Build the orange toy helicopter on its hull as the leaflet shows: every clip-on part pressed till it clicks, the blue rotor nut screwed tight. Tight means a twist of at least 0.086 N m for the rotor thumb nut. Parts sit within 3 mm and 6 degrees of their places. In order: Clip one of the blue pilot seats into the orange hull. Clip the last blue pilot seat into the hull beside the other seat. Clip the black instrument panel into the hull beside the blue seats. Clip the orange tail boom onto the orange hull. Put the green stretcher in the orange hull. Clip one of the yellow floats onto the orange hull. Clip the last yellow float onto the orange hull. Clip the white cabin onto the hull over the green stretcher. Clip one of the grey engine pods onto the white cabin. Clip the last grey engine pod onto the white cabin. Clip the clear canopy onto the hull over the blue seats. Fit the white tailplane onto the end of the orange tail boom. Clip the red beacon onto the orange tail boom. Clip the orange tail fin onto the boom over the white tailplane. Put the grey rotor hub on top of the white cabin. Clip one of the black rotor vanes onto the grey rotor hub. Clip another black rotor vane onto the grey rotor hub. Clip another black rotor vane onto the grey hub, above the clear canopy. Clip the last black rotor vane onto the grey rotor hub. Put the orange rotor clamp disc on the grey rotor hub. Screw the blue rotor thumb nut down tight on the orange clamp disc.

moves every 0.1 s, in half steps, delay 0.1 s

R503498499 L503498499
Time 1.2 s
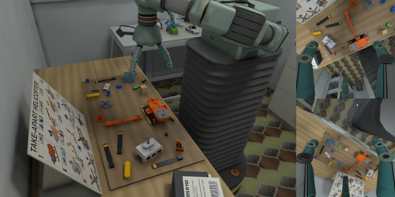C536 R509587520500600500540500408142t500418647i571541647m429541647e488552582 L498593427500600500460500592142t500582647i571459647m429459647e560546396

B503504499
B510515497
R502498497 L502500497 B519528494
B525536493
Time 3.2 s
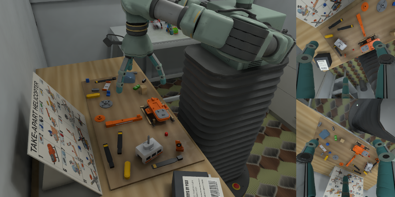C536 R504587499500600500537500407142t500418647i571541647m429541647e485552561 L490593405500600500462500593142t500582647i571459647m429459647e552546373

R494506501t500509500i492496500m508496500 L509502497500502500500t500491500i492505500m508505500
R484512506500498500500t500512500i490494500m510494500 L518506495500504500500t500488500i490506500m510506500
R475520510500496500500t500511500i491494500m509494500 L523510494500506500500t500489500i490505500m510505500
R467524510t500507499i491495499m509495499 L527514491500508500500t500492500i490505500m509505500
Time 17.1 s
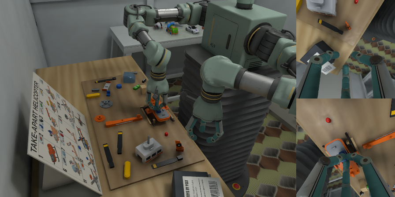C536 R509652444500600500420500561003t500492646i507505646m491507646e484573506 L544632383500600500520500598038t500527647i523486647m477487647e603571345

R502496501t500497500i503501500m498501500
R502492504t500496500i504502500m497501500
R502482504t500492500i506503500m494503500
R502470504i506503500m494502500
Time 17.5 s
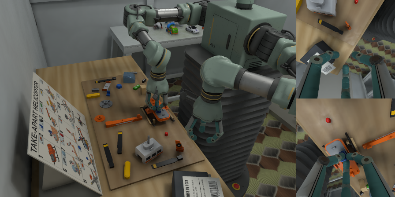C536 R509651444500600501420500560009t500488646i510506646m488509646e484572506 L544632383500600500520500598038t500527647i523486647m477487647e603571345

R501462503500502500500m497500500
R492460509500506500500t500498500i503501501
R480466520500516500500
R459480538500530500500
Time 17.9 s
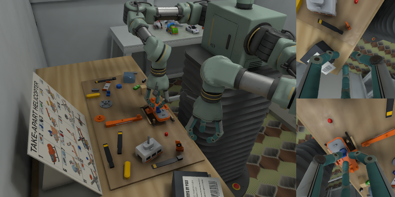C536 R508646444500600501422500562020t500482646i515509646m484510646e483568508 L544632383500600500520500598038t500527647i523486647m477487647e603570345

R436494554500546500500
R419506569500558500500
R408514579500566500500e478528596
R403516582500572500500
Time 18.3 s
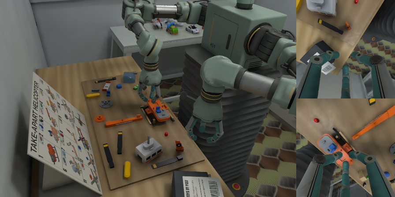C536 R498645453501600500440500580020t500482646i516509647m484509646e480570521 L544632383500600500520500598038t500527647i523486647m477487647e603570345

R400518583499574502500
R400518583499574502500
R400518583499572502500
R400518583502572501500
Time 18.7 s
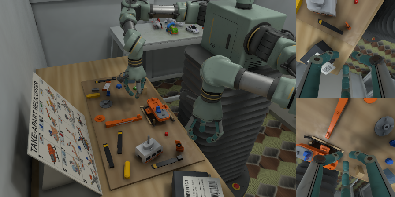C536 R481648466501600500478501597020t500482646i516509647m484509646e478574537 L544632383500600500520500598038t500527647i523486647m477487647e604570345

R399516585502572501500
R399516585502574501500
R402516584499572502500
R407516580499568502500
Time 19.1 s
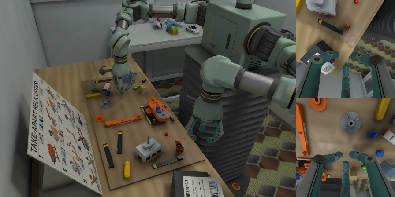C536 R467651478500600500514500599020t500482646i516509647m484509646e479576546 L544632383500600500520500598038t500527647i523486647m477487647e604570345

R417516572501562503500
R436522554502546501500
R459526538502532501500
R478520519
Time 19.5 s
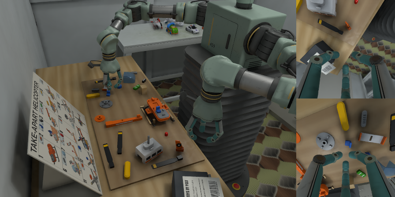C536 R452655490500600500550500587020t500482646i516509647m484509646e480580553 L544632383500600500520500598038t500527647i523486647m477487647e604570345

R491510511
hold
hold
hold
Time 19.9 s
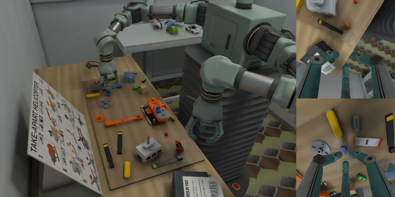C536 R450657492500600500554500584020t500482646i516509647m484509646e480581554 L544632383500600500520500598038t500527647i523486647m477487647e604570345

L501498503
R502506501500502500500
R503520502498506499500
R504530501
R503532502
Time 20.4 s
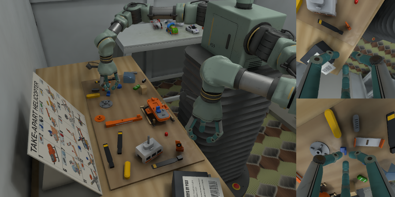C536 R450660492500600500556500583020t500482646i516509647m484509646e480583554 L544633383500600500520500598038t500527647i523486647m477487647e603570345

R502524501499502502500
hold
hold
R502498501500500500500
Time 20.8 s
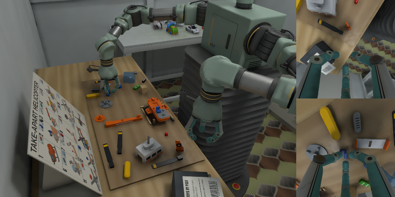C536 R450663492500600500556500583020t500482646i516509647m484509646e480585553 L544633383500600500520500598038t500527647i523486647m477487647e603570345

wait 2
Rt500504500i496498500m503498500
Rt500505500i495497500m504498500
Rt500505500i495497500m504498500
Rt500505500i495497500m504497500
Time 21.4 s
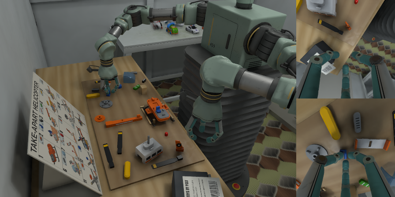C536 R450663492500600500556500583011t500487646i512507647m487508646e480585553 L544633383500600500520500598038t500527647i523486647m477487647e603570345

Rt500505500i495497499m504497500
Rt500505500i495497499m504497500
Rt500499500i499499499m504498500
Rt500502499i498498498m501499499
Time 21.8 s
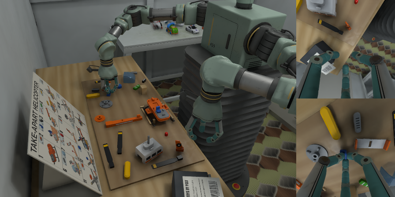C536 R450663492500600500556500583005t500489647i509506648m491505647e480585553 L544633383500600500520500598038t500527647i523486647m477487647e603570345

Rt500506497i493495496m505497497
Rt500508496i491495495m506497496
Rt500507497
R503498502i492494496
